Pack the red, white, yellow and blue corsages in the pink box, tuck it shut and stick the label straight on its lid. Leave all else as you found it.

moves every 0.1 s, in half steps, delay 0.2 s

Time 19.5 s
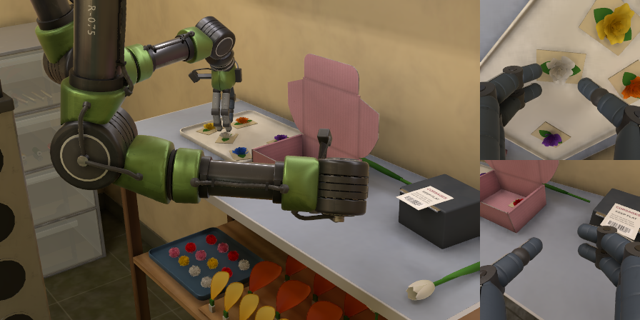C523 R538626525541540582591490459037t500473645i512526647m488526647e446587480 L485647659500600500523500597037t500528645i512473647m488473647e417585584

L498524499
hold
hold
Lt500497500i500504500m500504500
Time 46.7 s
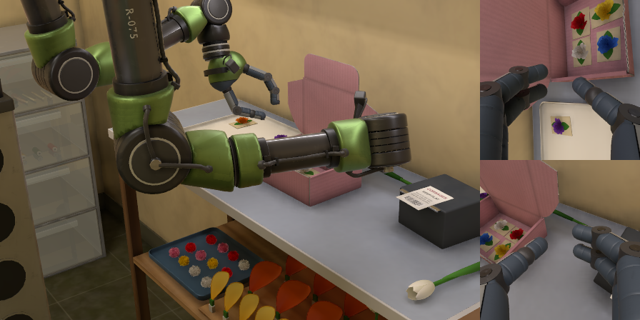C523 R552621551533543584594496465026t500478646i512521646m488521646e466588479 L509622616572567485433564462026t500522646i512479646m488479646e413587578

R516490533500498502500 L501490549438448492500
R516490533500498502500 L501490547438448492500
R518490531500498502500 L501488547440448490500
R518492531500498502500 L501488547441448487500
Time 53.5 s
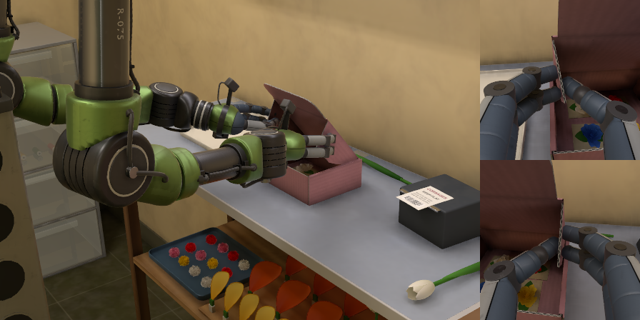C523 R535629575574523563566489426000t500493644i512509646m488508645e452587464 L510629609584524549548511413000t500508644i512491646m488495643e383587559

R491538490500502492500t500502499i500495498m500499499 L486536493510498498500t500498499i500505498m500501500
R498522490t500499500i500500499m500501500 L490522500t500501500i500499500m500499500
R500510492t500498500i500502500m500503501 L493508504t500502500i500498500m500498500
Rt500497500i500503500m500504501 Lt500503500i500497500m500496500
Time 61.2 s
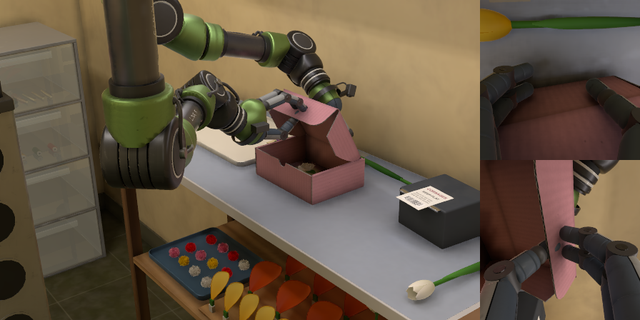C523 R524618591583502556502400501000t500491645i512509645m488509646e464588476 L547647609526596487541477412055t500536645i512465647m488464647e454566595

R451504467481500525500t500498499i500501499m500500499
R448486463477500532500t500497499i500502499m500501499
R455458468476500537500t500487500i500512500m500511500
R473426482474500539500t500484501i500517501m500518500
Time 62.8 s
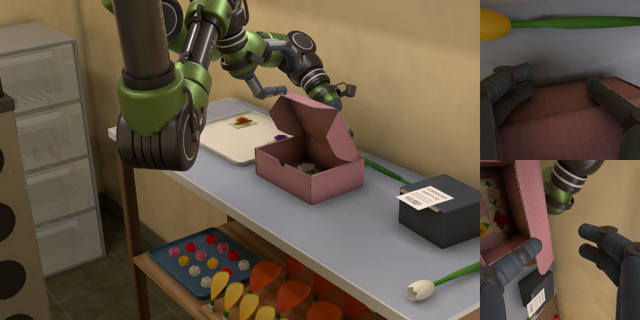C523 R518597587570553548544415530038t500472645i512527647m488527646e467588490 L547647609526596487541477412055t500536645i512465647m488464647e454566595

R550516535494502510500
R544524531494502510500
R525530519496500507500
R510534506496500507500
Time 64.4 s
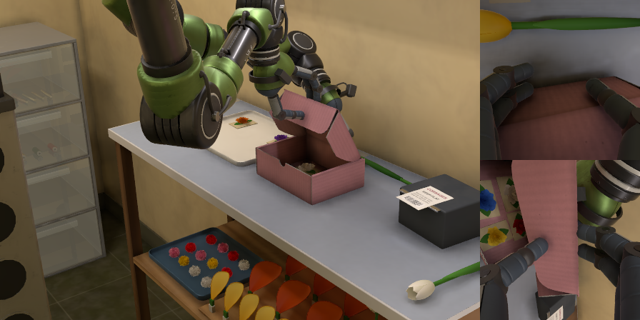C523 R528616594557573538561432541027t500481644i512525646m488525646e474585503 L547647609526596487541477412055t500536645i512465647m488464647e454566595

R473534480508500490500t500498501i500497500
R475534481511500485500t500498502i500499501m500500501
R475538483515500478500
R475540483518500471500t500498501m500501501
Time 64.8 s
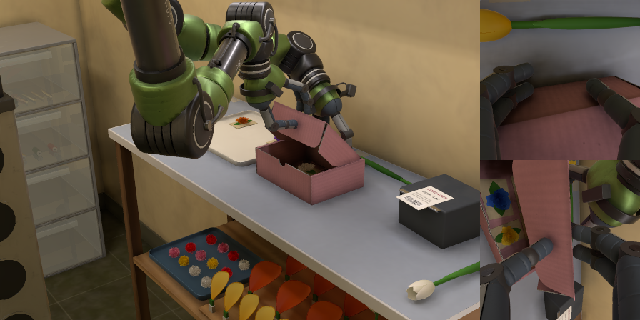C523 R523621591558571539559430540019t500484643i512519645m488520645e471586497 L547647609526596486541477412055t500536645i512465647m488464647e454566595

R478542485521500468500i500501500
R480542486523500468500t500498501m500501500
R483540488520498473500i500499500 L498498499
R485536489514498480500
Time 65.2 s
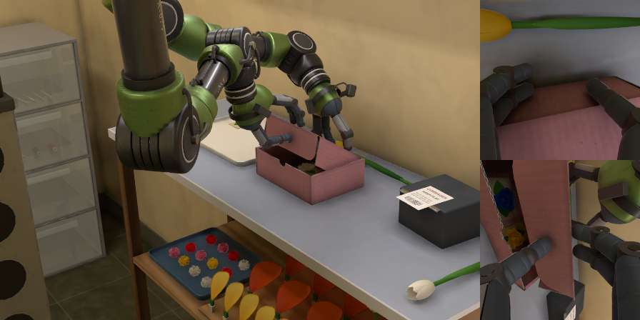C523 R519627589567559545549419533021t500482644i512520646m488521646e467588487 L547647609526596486541477412055t500536645i512465647m488464647e454566595

R487524491502498500500
R490514492488500519500i500499500
R493506496477500532500 Lt500501500
R493504496472500540500
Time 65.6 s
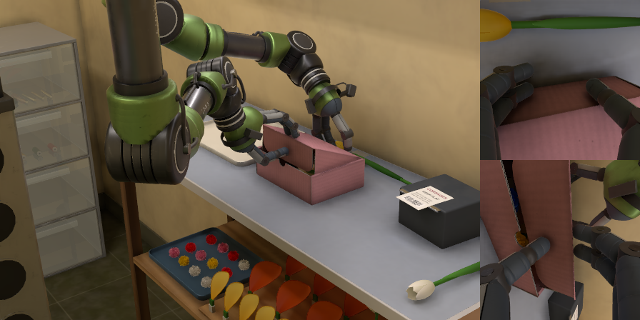C523 R517633587573547550539412526024t500481645i512521647m488522646e465588480 L547647609526596486541477412055t500536645i512465647m488464647e454566595

R493510496471500542500
R492518494473500541500t500495500i500502500m500502501
R493524496479500532500i500503500
R493528496485500522500
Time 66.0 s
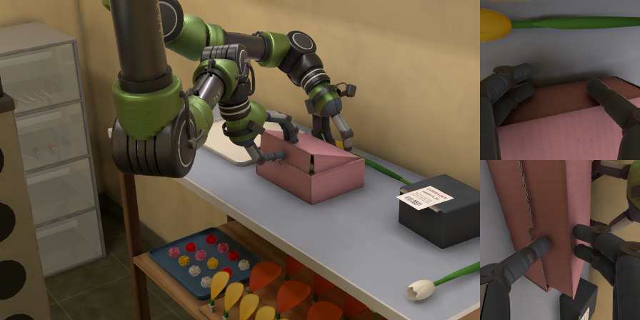C523 R516634586562566542555425537024t500480645i512521647m488522646e466588486 L547647609526596486541477412055t500537645i512465647m488464647e454566595

R495528495491500513500i500502500m500501500
R495528497494500508500
R497528497495500505500
R497528497497500505500 Lt500499500
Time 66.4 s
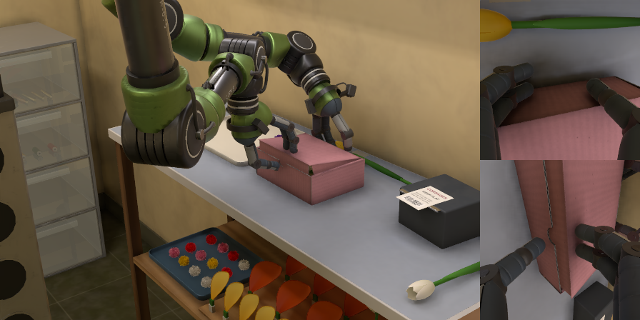C523 R515639585551578535565438544031t500475645i512524647m488524647e469587492 L547647609526596486541477412056t500537645i512465647m488464647e453566595

R498520499
R498512499499500502500i500499500m500499500
hold
Rm500498499
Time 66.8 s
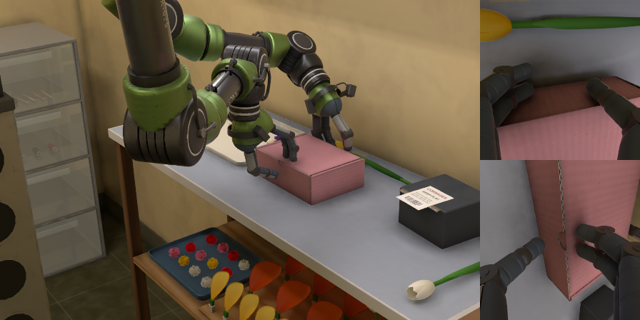C523 R514643585549580533566441545032t500475645i512525647m488525647e469587493 L547647609526596486541477412055t500537645i512465647m488464647e453566595

hold
Ri500498500
R497488495 L500488500
R490464486i500497500m500498500 L502468501
R500448465501500498500t500505500i500499499m500501500 L505448503
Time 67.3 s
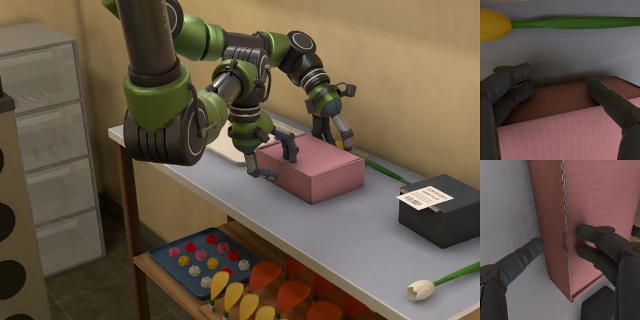C523 R514644585549581533567441545032t500475645i512525647m488524646e469587493 L547647609526596486541477412055t500537645i512465647m488464647e454566595

R523448433504502493500i500501500 L505436503
R554460401509504487500t500505500 L500432500500498500500
R576472379510506483500t500501500i500498500m500499500 L493436496496496501500
R590478367512506481500t500505498i500493499m500494499 L485438489493494504500
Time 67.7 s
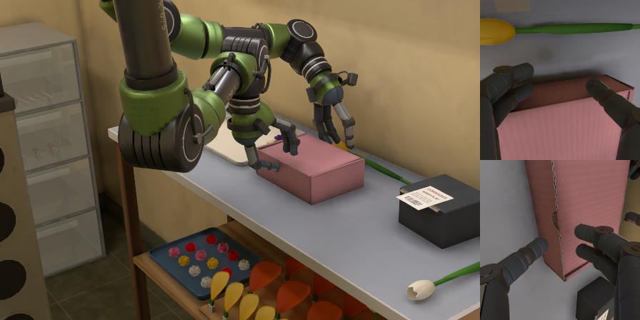C523 R516637579550580534566439545027t500479645i512524647m488524646e468588489 L548640610526596486541477412055t500536645i512465647m488464647e452568595

R593480365511506479500t500502500i500495500m500496500 L478440485491494504500
R595480364511506479500i500495500m500496500 L471444482489492505500
R595482366511508479500m500497501 L467444481487492505500
R596484370511508479500m500497500 L465444482487490505500
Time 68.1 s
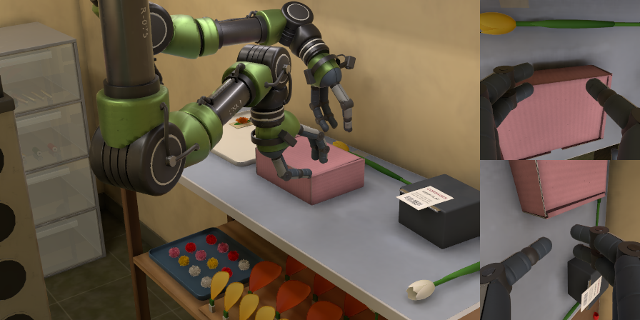C523 R530633558559572537561430538020t500483645i512519646m488521646e462588474 L546630608525596484544474414055t500536645i512465647m488464647e448571593

R600490375511508479500t500505499i500497499 L466444479487490505500
R604498385511506479500t500510497i500493498m500494498 L466446479487490505500
R611506395509506479500t500499500i500500501m500499500 L466444479487492505500
R593510418508506484500i500502501m500500501 L472454484488494503500
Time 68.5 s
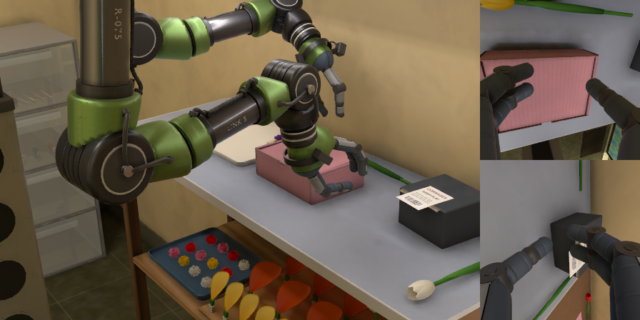C523 R546631538567562540554422531015t500485645i512516646m488518646e452587467 L541621605523595479549470418055t500536645i512465647m488464647e443574591

R562506450 L481470490492496502500
R529504477
hold
hold
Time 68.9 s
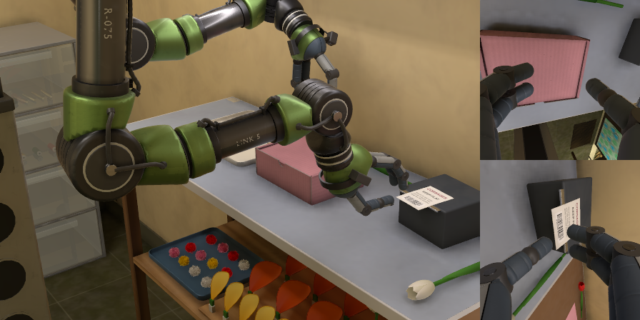C523 R560632526573555541548417526016t500483645i512516647m488517647e449587471 L537615603522594474553466422055t500536645i512465647m488464647e439577590

hold
hold
hold
R498498500 L498498499
L498496499
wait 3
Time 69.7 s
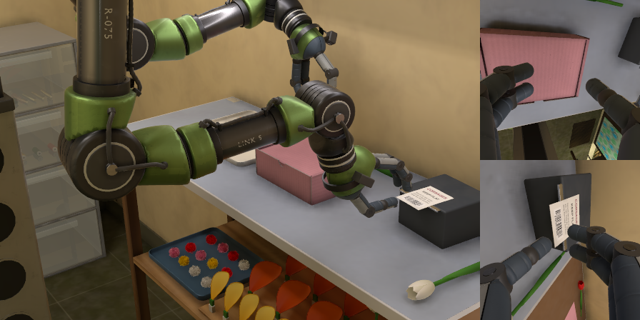C523 R561632525573555540548416526017t500483645i512516647m488517647e449587472 L536614602522594474553466422055t500536645i512465647m488464647e439577589

R508520508505502488500
R518540514511502477500
R526546521512502474500
R527536520511500479500
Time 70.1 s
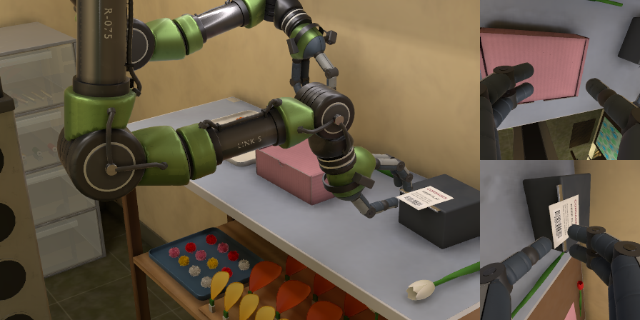C523 R562633526575552541546415525017t500483645i512516647m488517647e449587471 L536614602522594474553466422055t500536645i512465647m488464647e439577589

R529520518
R528510516504500493500
R521502511
hold
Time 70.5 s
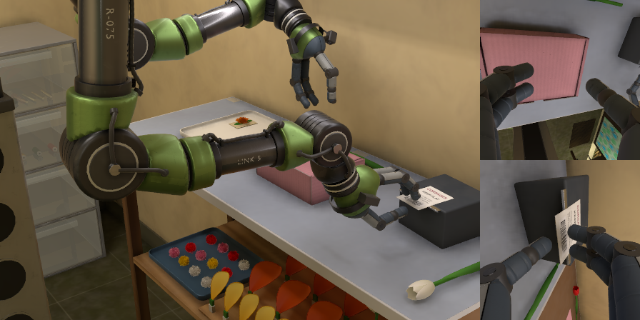C523 R566639529580541543536409520017t500483645i512516647m488517647e450587472 L536614602522594474553466422055t500536645i512465647m488464647e439577589

hold
Rt500503500i500496500m500495500
Rt500504500i500495500
Rt500504500i500495500m500495500
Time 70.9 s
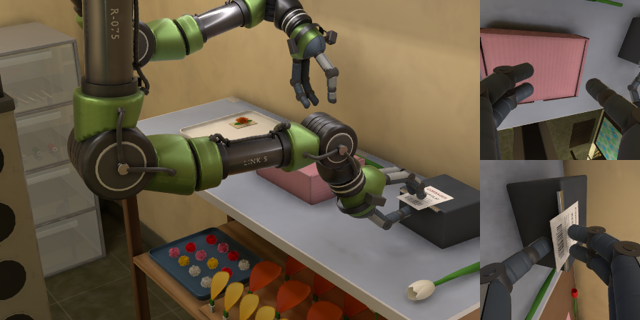C523 R569639530581540543536409519017t500483645i512516647m488517647e453587473 L536614602522594474553466422055t500536645i512465647m488464647e439577589

Rt500504501i500495500m500494500
Rt500504500i500495500m500495500
Rt500505500i500495500m500494500
Rt500505500i500494500m500495500
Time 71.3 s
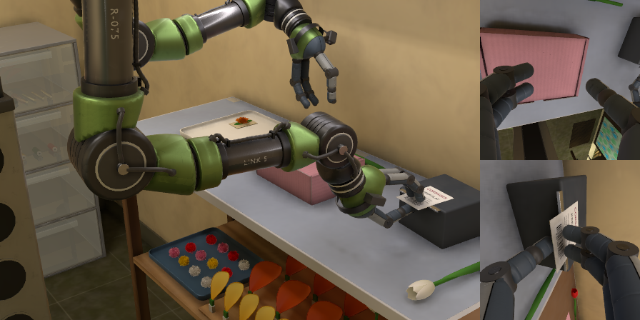C523 R569639530581540543536409519006t500487646i512510647m488510647e453587473 L536614602522594474553466422055t500536645i512465647m488464647e439577589

Rt500505500i500498500m500499500
Rt500502499i500497499m500497499
Rt500504497i500495497m500495497
Rt500503498m500494497
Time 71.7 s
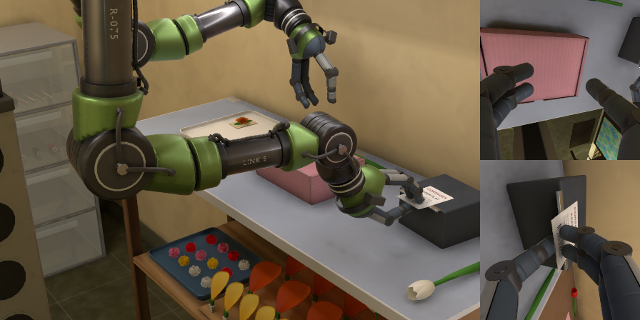C523 R568639530581540543535408519000t500491646i512508648m488508648e452587473 L536614602522594474553466422055t500536645i512465647m488464647e439577589

Ri500496498m500495498
hold
hold
R495490497
